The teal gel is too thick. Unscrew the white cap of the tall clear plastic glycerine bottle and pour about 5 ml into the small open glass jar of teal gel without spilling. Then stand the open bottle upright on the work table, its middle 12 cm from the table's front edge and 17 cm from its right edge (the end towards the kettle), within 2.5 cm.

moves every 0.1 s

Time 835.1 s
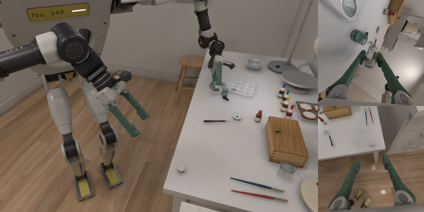C536 R487623392559579482471500404075e381566367 L576648495489540409510409459035e551549568

hold
hold
hold
hold
hold
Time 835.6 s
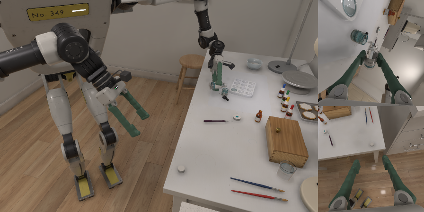C536 R487623392559579482471500404075e381566367 L576648495489540409510409459035e551549568

hold
hold
hold
hold
hold
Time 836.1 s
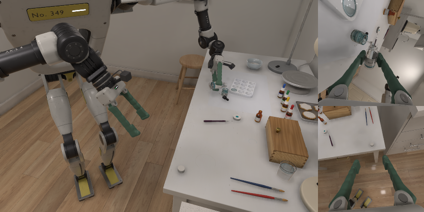C536 R487623392559579482471500404075e381566367 L576648495489540409510409459035e551549568

hold
hold
L500500500501500496500
L500501500501500491500
L500500501502500487500
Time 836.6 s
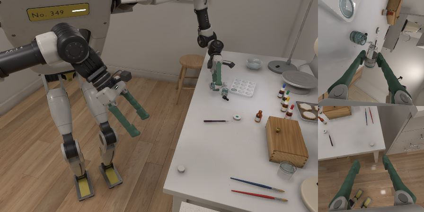C536 R487623392559579482471500404075e381566367 L576649495491542410504409458035e550547568

L500498500503500485500
L500498500503500485500
L501498500503500486500
L502498500503500487500e495490507
L501498500503500487500
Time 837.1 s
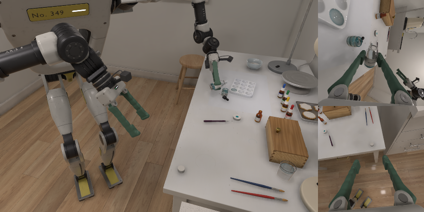C536 R487623392559579482471500404075e381566367 L576648495505548412477415453035e548540571

L502498501502500486500
L502498501502500486500
L503498500502500486500
L503498501502500487500
L501499501501500493500
